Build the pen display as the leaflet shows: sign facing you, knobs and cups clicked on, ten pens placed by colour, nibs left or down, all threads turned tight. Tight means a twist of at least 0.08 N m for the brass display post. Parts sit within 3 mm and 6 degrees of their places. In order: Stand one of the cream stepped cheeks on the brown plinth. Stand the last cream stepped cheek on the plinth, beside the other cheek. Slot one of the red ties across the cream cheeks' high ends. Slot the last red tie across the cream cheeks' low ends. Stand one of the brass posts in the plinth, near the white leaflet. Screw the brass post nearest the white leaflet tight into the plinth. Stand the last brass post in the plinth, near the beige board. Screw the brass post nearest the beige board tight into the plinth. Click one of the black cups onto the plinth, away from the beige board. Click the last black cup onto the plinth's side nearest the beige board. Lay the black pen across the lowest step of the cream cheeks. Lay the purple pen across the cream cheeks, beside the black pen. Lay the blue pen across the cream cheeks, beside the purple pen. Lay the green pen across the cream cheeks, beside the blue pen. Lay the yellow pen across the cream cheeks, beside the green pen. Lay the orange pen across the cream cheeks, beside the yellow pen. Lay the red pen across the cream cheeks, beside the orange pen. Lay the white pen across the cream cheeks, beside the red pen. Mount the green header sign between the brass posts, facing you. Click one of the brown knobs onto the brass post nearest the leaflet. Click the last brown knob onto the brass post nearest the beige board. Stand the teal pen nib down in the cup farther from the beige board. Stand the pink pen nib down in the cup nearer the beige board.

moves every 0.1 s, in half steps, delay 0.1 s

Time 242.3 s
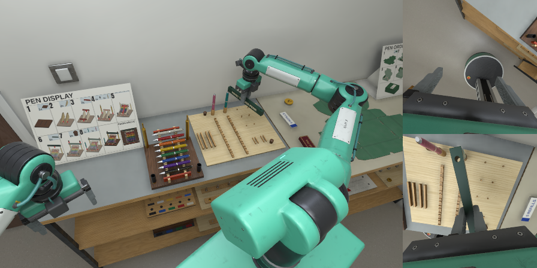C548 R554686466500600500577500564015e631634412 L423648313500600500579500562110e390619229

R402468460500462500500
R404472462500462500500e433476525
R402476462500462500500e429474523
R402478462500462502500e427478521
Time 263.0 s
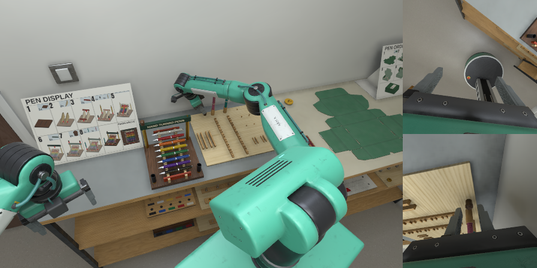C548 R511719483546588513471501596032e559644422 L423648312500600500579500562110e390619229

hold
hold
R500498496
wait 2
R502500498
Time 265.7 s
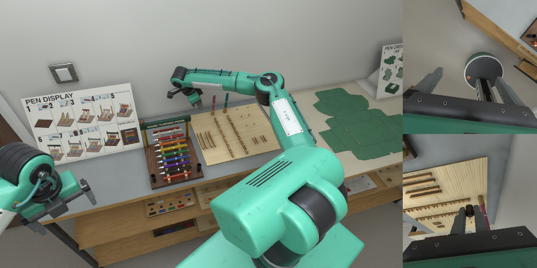C548 R507700469545588514471500596017e566632423 L423648312500600500579500562110e390619229

R463432421e482466491
R461436419e473460487
R461440419e469448481
R467452427e471458483
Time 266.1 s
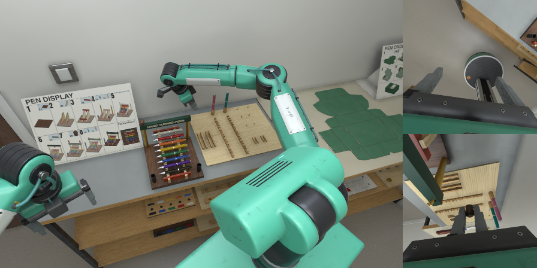C548 R500688455545588513471500596017e564623421 L423648312500600500579500562110e390619229

R472466437500500500500e471464483
R482490459e475476487
R491510478e482492493
Re488502498
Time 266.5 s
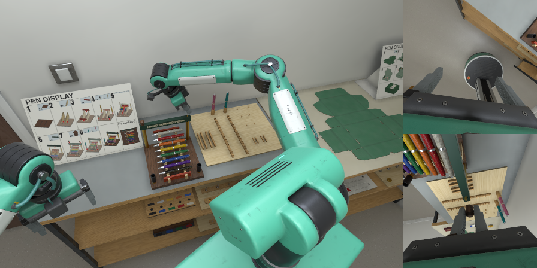C548 R493679440545588514471500596017e559614417 L423648312500600500579500562110e390619229

R502504498
hold
hold
R502504498
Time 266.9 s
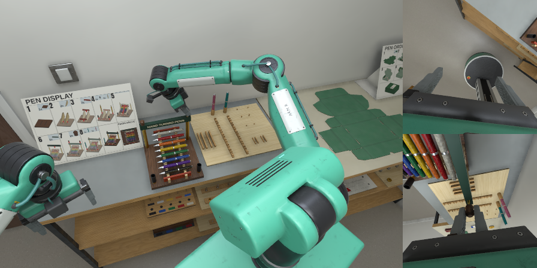C548 R492681439545588513471500596017e559614417 L423648313500600500579500562110e390618229

R502508500
R502510500
R502508500
R504508498
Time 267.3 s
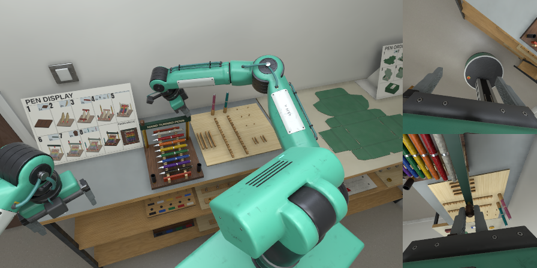C548 R492683439545588513471500596017e558615417 L423648312500600500579500562110e390619229

R504508498
R502510500
R502512500
R502514500
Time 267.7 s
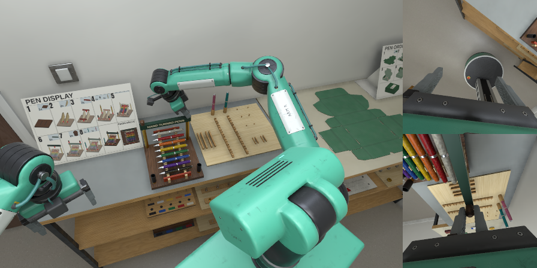C548 R492684439545588514471500596017e558616418 L423648312500600500579500562110e390618229

R502518500
R502520500
R504518500
R504506500
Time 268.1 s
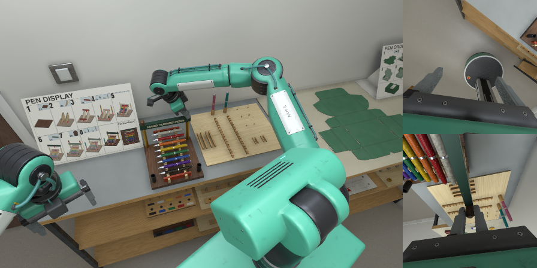C548 R492685439545588514471500596018e558617418 L423648312500600500579500562110e390618229

R504496500
R504490498
R504488498
R504486498
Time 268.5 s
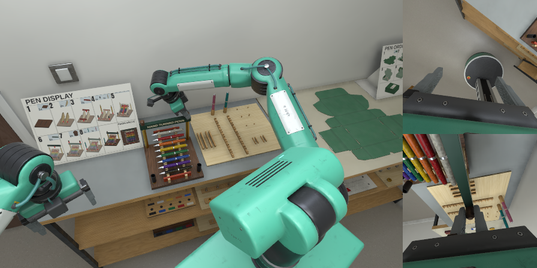C548 R492686439545588513471500596017e558617418 L423648313500600500579500562110e390619229

hold
hold
R504496498
hold
R504496498500500500500
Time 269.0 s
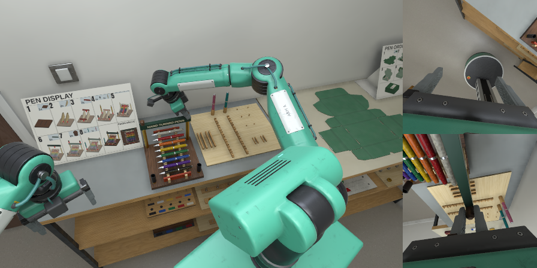C548 R492686439545588513471500596017e559617418 L423648313500600500579500562110e390618229

hold
R504498500
hold
hold
hold
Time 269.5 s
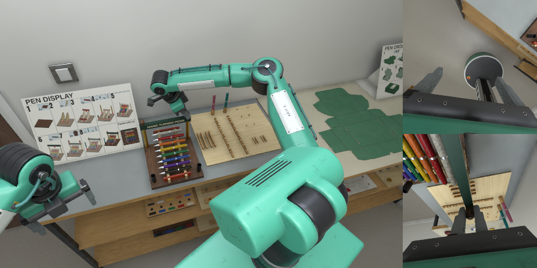C548 R492686439545588513471500596017e559617418 L423648312500600500579500562110e390618229

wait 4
R504498500500500500511
hold
hold
hold
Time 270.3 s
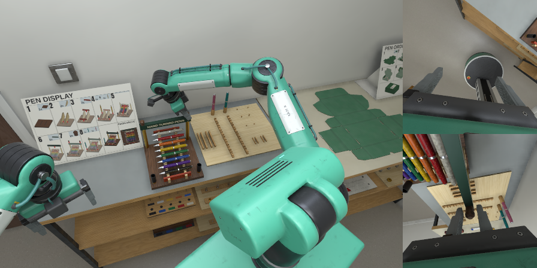C548 R493686439545588513471500596028e559617418 L423648312500600500579500562110e390618229

R502496498
R500478498
R504458500
R521450519498500506500
R544456542496500512500
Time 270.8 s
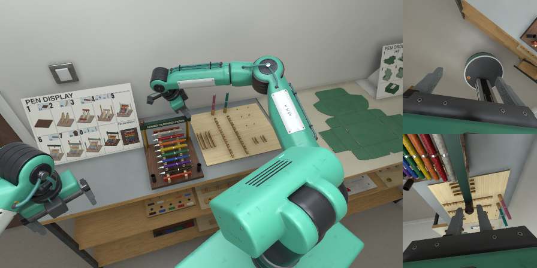C548 R492682439545588513471500596028e559615418 L423648313500600500579500562110e390618229

R564472562495500516500e572496511
R573492569495500518500e578504511
R575502573495500520500e580514511
R573504573495500520500e576520509
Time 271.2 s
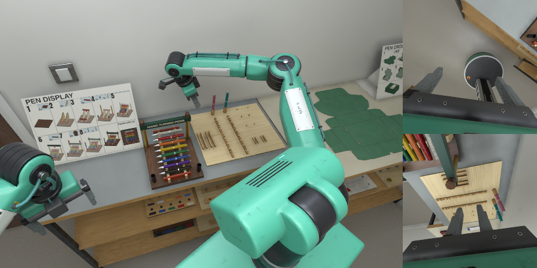C548 R503676451535593510471501596028e574614420 L423648312500600500579500562110e390619229

R573508573495500520500
R573510573495500520500
R573514573495500520500
R573516571495500520500e550528502
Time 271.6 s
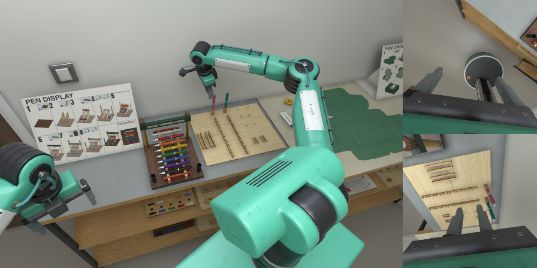C548 R518678467521598506471501596028e590619421 L423648312500600500579500562110e390619229

R571520569495500518500e540526500
R569520569497500518500e536526499
R558524558497500516500e522526501
R550528548497500514500
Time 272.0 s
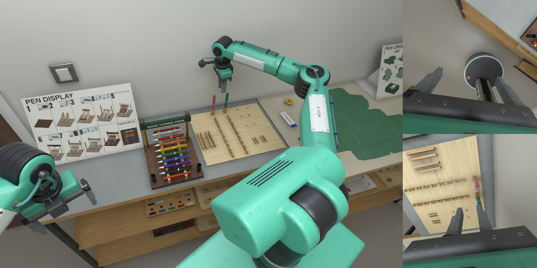C548 R531681480509600501471501596028e601625421 L423648313500600500579500562110e390618229

R529528529
R515526513500500504500
R502514502
hold
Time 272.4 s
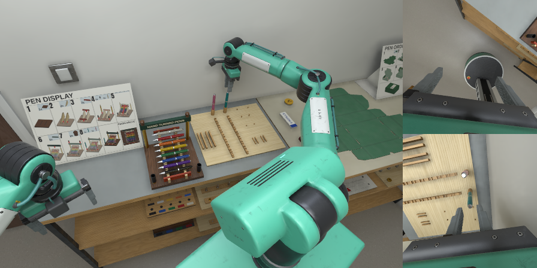C548 R539688489500600499471501596028e604629422 L423648313500600500579500562110e390619229

hold
hold
R500512498
R500528498
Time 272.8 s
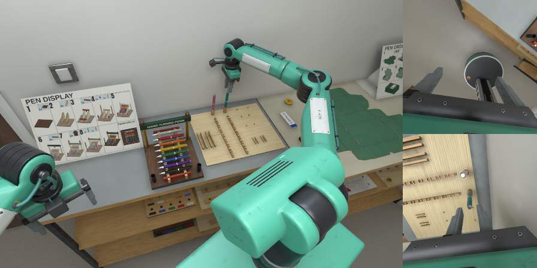C548 R539689489500600499471501596028e604630422 L423648313500600500579500562110e390619229

R500540498
R500540496
R502534496
R502526498502500500500e494506502
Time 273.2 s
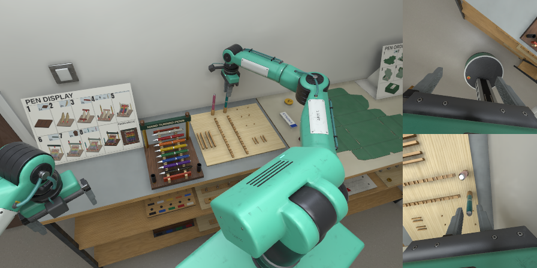C548 R539697489500600499471501596028e604633422 L423648313500600500579500562110e390619229

R502516498
R500506498
R500502496
hold
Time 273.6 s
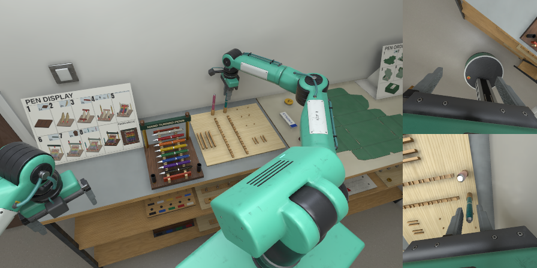C548 R539701489500600500471500596028e604634422 L423648313500600500579500562110e390618229

hold
R502498498500500500481
hold
hold
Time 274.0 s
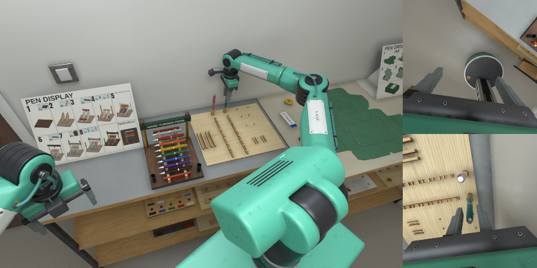C548 R539701489500600500471500596028e604634422 L423648313500600500579500562110e390619229

hold
R500492498
R500474498500500500496
R500450496500500500504
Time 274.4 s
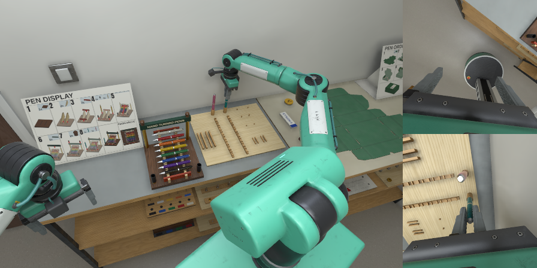C548 R539701489500600500471500596013e604634422 L423648313500600500579500562110e390619229

R493426486
R481414471e494462496
R462428447
R445448426
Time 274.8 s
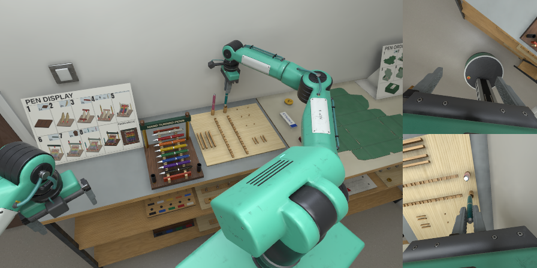C548 R538688487500600500471500596013e605628421 L423648313500600500579500562110e390619229

R439466414
R435470410e490482498
R437476410e480480501
R435476410e476482501
